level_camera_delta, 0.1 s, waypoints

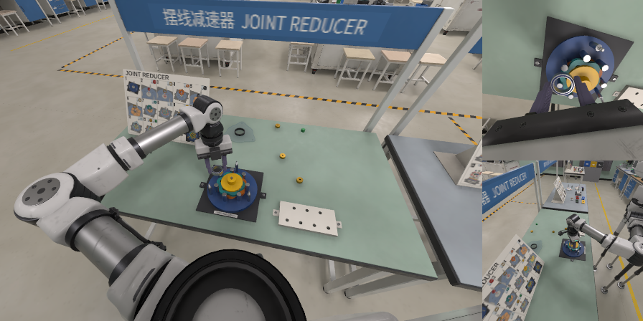R -85 510 412, 2 99 -12, 97 1 26, 43. Base. Head -9 49. Camera 1420, 0 75 66, 100 0 0

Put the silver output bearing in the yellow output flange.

R540497485497512499490 B500500500 E497500
